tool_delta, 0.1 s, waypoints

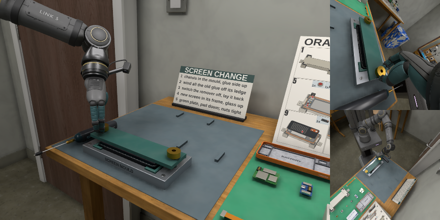R -149 233 516, 0 100 0, 12 0 -99, 14, tips 7 26 103, 18 55 105, 6 51 104. Base. Camera 286, 1 34 94, 100 -2 0

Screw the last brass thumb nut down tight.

R504499499501500513486t518531484i499481492m498485492 B500500500
